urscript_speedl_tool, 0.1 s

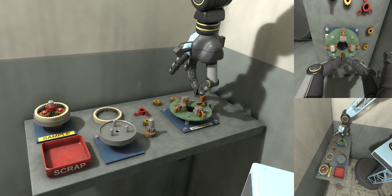R 185 299 680, 8 99 13, -44 -9 90, 7, tips 0 -15 176, 30 117 164, 0 15 178, -30 117 164. Camera 411, 3 46 89, 100 -7 0

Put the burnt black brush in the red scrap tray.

speedl(in_tool([0.276, -0.052, -0.073, -0.42, 0.29, 0.46]), a=5)
rq_move(255)
set_thumb([0.000, 0.012, -0.009])
set_index([0.000, 0.000, 0.000])
set_middle([0.000, -0.016, -0.006])
set_ring([0.000, -0.028, 0.023])
